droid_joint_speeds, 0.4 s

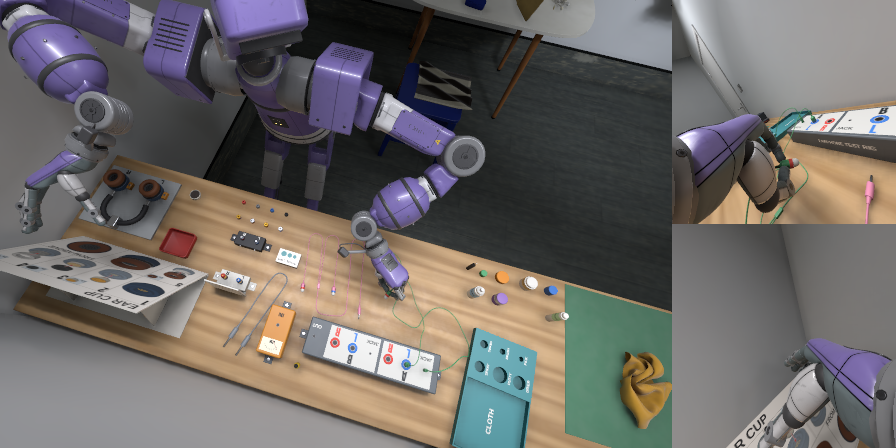R joints 4 133 32 135 -129 70 -13, 529 -230 387, 73 27 -63, 44 -89 12, 96, tips 15 -12 123, 21 106 124, 4 106 125, -13 107 122. L joints 48 83 -61 127 0 -87 124, 413 452 76, 32 29 -90, -47 -78 -41, 2, tips 18 -34 106, 18 -57 108, 7 -45 65, -10 -42 57. Torso joints 432. Base. Camera 615 303 961, -38 -6 -92, -27 96 5

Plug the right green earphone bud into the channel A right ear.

[0.00, 0.00, 0.00, 0.00, 0.00, 0.00, 0.00, 0.00, 0.000, 0.000, 0.000, 0.000, 0.000, 0.000, 0.000, 0.000, 0.000, 0.000, 0.000, 0.000, 0.13, -0.02, 0.03, -0.12, -0.16, 0.21, -0.77, 1.00, 0.002, 0.001, 0.002, 0.001, 0.001, 0.001, 0.000, 0.000, 0.000, 0.000, 0.000, 0.000, 0.000, 0.000, 0.000, 0.000]
